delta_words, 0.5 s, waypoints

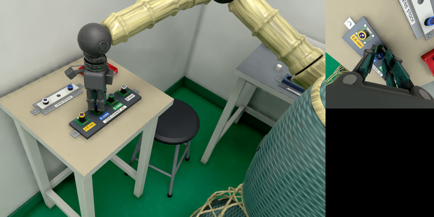R -121 625 614, 0 100 0, 1 0 100, 24. Base. Camera 1480, 11 71 70, 99 -15 0

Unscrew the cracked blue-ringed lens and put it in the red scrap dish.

R right 0 cw 60 B500500500
